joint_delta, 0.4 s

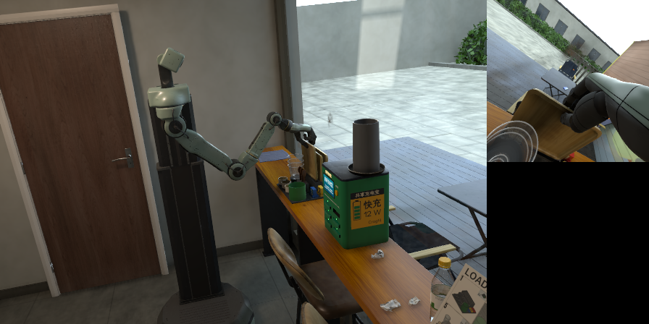R joints -96 39 102 -5 -85 5, -1 716 252, -2 31 -95, 1 95 31, 2, tips 20 45 148, 30 65 150, 8 66 150, -13 51 67. Torso joints 672. Base. Camera 2054 9 881, -94 15 -31, 19 98 -11

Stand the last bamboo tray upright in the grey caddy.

R500491505500504501498t504522491i498487494m499490495r500500500 B500500500
